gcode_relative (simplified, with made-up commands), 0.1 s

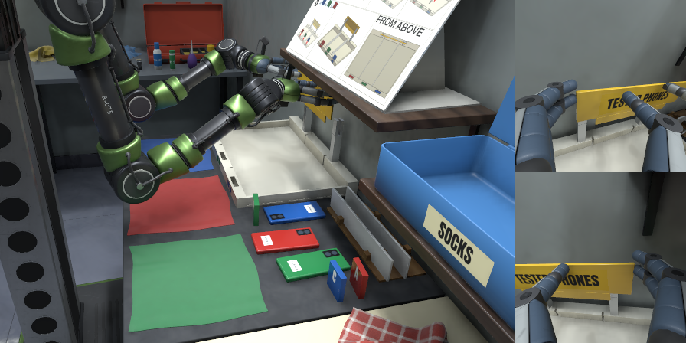R 671 -38 252, 99 10 -12, 10 -100 -1, 91, tips 0 -55 145, 12 53 147, -12 54 146. L 676 164 250, 91 -39 -13, -39 -92 5, 65, tips 0 41 146, 12 -41 146, -12 -41 147. Base. Camera 137 -1103 625, 28 84 -47, 95 -30 3

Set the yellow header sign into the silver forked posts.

T1 G91 G1 X6.2 Y1.1 Z2.8 A0.0 B0.0 C0.0 S76.7
T2 G91 G1 X5.9 Y1.7 Z2.6 A0.0 B0.0 C0.0 S49.9
